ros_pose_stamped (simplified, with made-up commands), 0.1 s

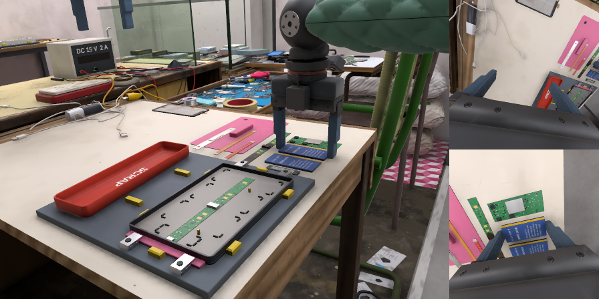R 824 11 13, 0 0 -100, -11 -99 0, 85. L 778 399 235, 0 0 -100, 0 -100 0, 110. Camera 239 -161 253, 80 46 -37, 48 -88 -6
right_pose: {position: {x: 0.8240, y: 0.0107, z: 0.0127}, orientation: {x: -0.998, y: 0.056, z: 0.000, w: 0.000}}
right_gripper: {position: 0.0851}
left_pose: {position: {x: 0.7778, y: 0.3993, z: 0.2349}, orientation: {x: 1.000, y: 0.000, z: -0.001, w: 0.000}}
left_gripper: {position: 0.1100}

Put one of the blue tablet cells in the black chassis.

right_pose: {position: {x: 0.8241, y: 0.0109, z: 0.0155}, orientation: {x: -0.998, y: 0.055, z: 0.000, w: 0.000}}
right_gripper: {position: 0.0786}
left_pose: {position: {x: 0.7778, y: 0.3993, z: 0.2348}, orientation: {x: 1.000, y: 0.000, z: 0.000, w: 0.000}}
